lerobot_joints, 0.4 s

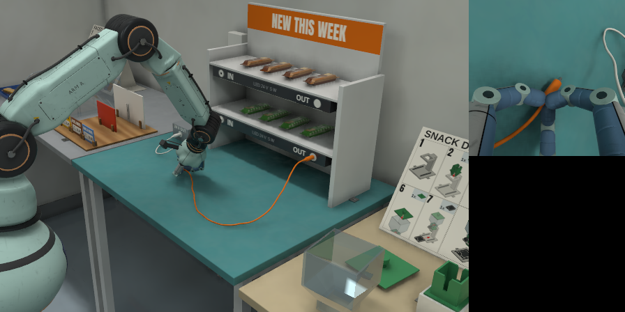R joints 2 45 94 61 46 -74, 528 138 21, 9 62 -78, 91 26 32, 2, tips 0 -10 132, 6 3 129, -8 6 132. Torso joints 239. Base. Camera -321 -1084 726, 60 69 -41, 75 -66 1
{"j1.pos": 1.9, "j2.pos": 44.8, "j3.pos": 94.2, "j4.pos": 61.3, "j5.pos": 46.1, "j6.pos": -73.6, "grip.pos": 2, "thumb_x.pos": 0.0, "thumb_y.pos": -10.5, "thumb_z.pos": 131.6, "index_x.pos": 5.7, "index_y.pos": 3.3, "index_z.pos": 129.3, "middle_x.pos": -8.3, "middle_y.pos": 6.2, "middle_z.pos": 132.1, "t1.pos": 239.2, "forward.pos": 0.0, "left.pos": 0.0, "turn_left.pos": 0.0}

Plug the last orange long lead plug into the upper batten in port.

{"j1.pos": 2.0, "j2.pos": 42.2, "j3.pos": 94.9, "j4.pos": 59.8, "j5.pos": 47.1, "j6.pos": -71.5, "grip.pos": 0, "thumb_x.pos": 0.0, "thumb_y.pos": -6.2, "thumb_z.pos": 128.6, "index_x.pos": 2.7, "index_y.pos": 1.7, "index_z.pos": 128.0, "middle_x.pos": -1.6, "middle_y.pos": 1.1, "middle_z.pos": 127.3, "t1.pos": 239.3, "forward.pos": 0.0, "left.pos": 0.0, "turn_left.pos": 0.0}
